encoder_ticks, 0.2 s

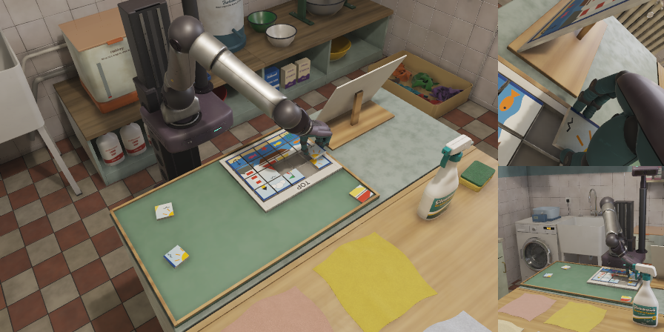R joints 4 32 25 89 32 54 -92, 511 239 60, 0 5 -100, -2 100 5, 45, tips 15 17 124, 23 77 125, 7 77 125, -10 42 56, -22 42 51. Torso joints 511. Base. Camera 1216 -446 950, -60 37 -70, 57 82 -5
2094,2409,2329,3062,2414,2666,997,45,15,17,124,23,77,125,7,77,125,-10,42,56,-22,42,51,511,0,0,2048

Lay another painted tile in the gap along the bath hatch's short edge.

2105,2384,2341,3131,2437,2624,984,30,17,34,121,23,68,125,6,68,123,-11,42,56,-21,42,51,511,0,0,2048
